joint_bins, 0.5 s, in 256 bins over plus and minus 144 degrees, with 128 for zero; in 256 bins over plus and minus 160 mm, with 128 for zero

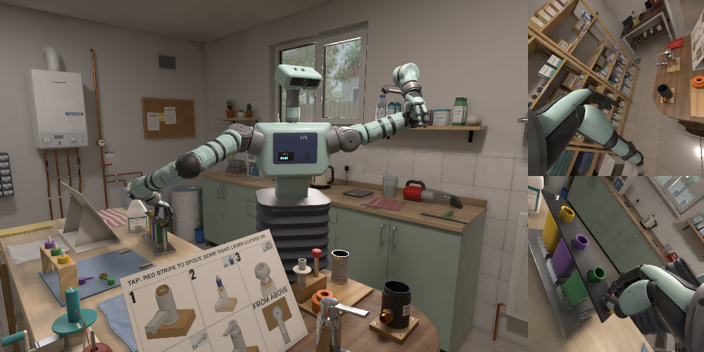R joints 65 42 138 96 -87 -86 124, 11 -574 143, -1 0 -100, -78 63 1, 9, tips 23 34 100, 20 52 104, 3 60 106. L joints -7 104 50 118 137 -108 72, 315 365 562, 0 0 -100, -100 0 0, 81, tips 13 10 103, 18 -89 104, 3 -90 105. Torso joints 454. Base. Camera 1360 -245 571, -98 9 -17, 9 100 -1

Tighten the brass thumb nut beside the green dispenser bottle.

128 128 128 128 128 128 127 128 126 125 128 126 131 128 128 128 127 128 128 129 128 128 127 129 255 128 128 128 128 128 128 128 128 128 128 128 128 128
